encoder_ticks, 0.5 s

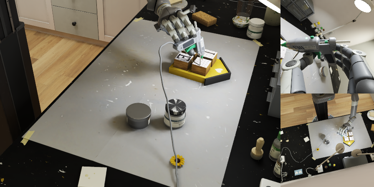R joints -60 79 -19 91 138 -80 32, 590 137 178, 61 -78 -15, -26 -38 89, 57, tips 0 -46 176, 30 24 178, 0 34 178, -30 44 178. Torso joints 921. Base. Camera 762 -943 782, -23 76 -61, 95 31 2
1363,2950,1836,3088,3614,1134,2416,57,0,-46,176,30,24,178,0,34,178,-30,44,178,921,0,0,2048

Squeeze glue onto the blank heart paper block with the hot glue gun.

1362,2949,1836,3088,3615,1133,2416,32,0,-14,167,30,7,172,0,15,174,-30,25,175,921,0,0,2048
